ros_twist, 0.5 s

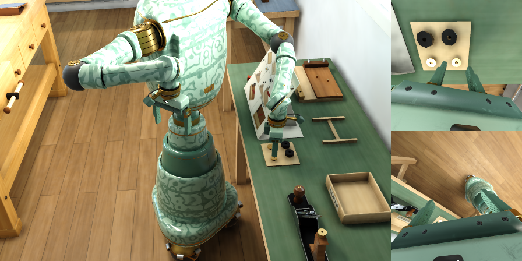R 329 -380 298, -1 0 -100, -99 -15 1, 110. L 497 -17 61, 0 0 -100, 54 -84 0, 46. Base. Camera 1230 -1176 1157, -57 57 -59, 73 68 -4

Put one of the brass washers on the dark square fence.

right_twist: {linear: {x: 0.000, y: 0.000, z: 0.000}, angular: {x: 0.00, y: 0.00, z: 0.00}}
right_gripper: {position: 0.110}
left_twist: {linear: {x: -0.002, y: 0.000, z: -0.066}, angular: {x: 0.00, y: 0.00, z: 0.00}}
left_gripper: {position: 0.046}
cmd_vel: {linear: {x: 0.000, y: 0.000}, angular: {z: 0.000}}
